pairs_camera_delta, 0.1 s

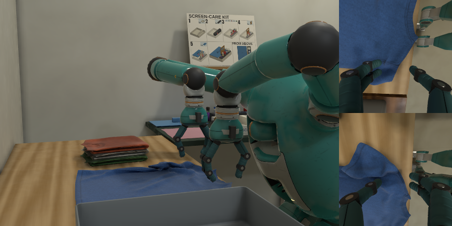R 78 124 1211, 0 99 14, 95 -4 31, 59, tips 0 -39 145, 12 37 146, -12 38 147. L 145 158 982, -1 99 14, 96 -3 27, 60, tips 0 39 146, 12 -38 147, -12 -38 147. Base. Camera 357, 0 -99 -14

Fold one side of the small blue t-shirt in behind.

R: position x=-1 y=-17 z=-1 rotation rx=+0.3 ry=+5.6 rz=+0.8 grip=+1 thumb thumb_x=+0 thumb_y=+0 thumb_z=+0 index index_x=+0 index_y=+0 index_z=+0 middle middle_x=+0 middle_y=+0 middle_z=+0 | L: position x=-2 y=-19 z=-3 rotation rx=+0.0 ry=-5.8 rz=-0.9 grip=+1 thumb thumb_x=+0 thumb_y=+0 thumb_z=+0 index index_x=+0 index_y=-1 index_z=+0 middle middle_x=+0 middle_y=+0 middle_z=+0 | base forward=+0 left=+0 turn_left=+0.0
